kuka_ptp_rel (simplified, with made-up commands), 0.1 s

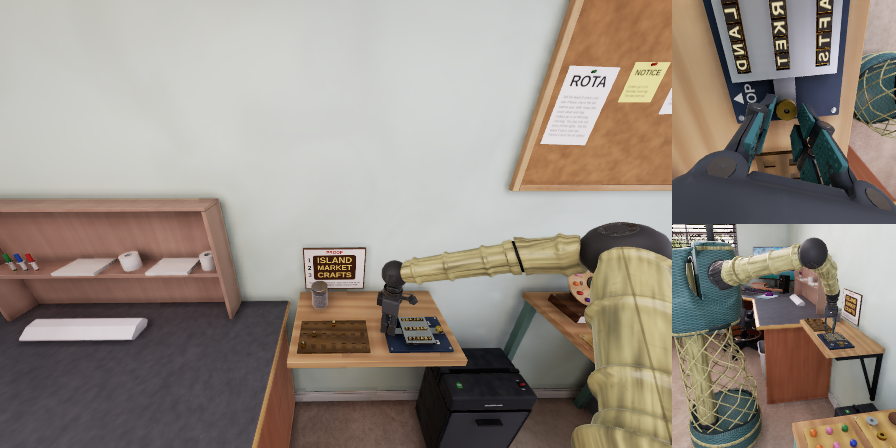R joints 117 58 41 111 -85 -62 -8, 668 -373 45, -1 0 -100, -80 60 1, 31. Torso joints 715. Base. Camera 139 -25 728, 88 -24 -41, -26 -96 0

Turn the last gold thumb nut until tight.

PTP_REL {A1 0.02, A2 -0.01, A3 0.18, A4 0.27, A5 -0.07, A6 -0.33, A7 -11.40}
SET_torso({t1 -1.5})
